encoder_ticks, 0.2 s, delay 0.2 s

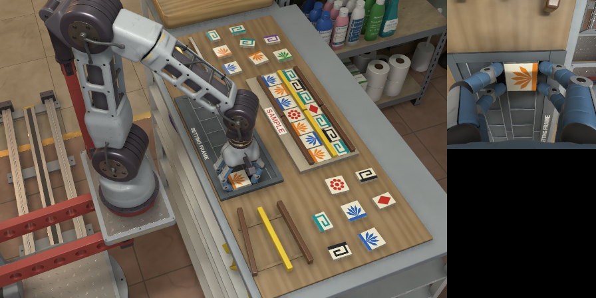R joints 32 -5 134 0 51 148, 591 -172 34, 0 -1 -100, -100 0 0, 52, tips 18 -35 147, 18 34 147, -18 34 147, -18 -34 147. Torso joints 245. Base. Camera 245 -946 1165, 23 60 -77, 93 -36 0
2413,1992,3573,2043,2623,3736,52,18,-35,147,18,34,147,-18,34,147,-18,-34,147,245,0,0,2048

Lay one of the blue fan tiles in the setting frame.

2414,1984,3558,2043,2646,3730,53,18,-35,147,18,35,147,-18,34,147,-18,-35,147,245,0,0,2048
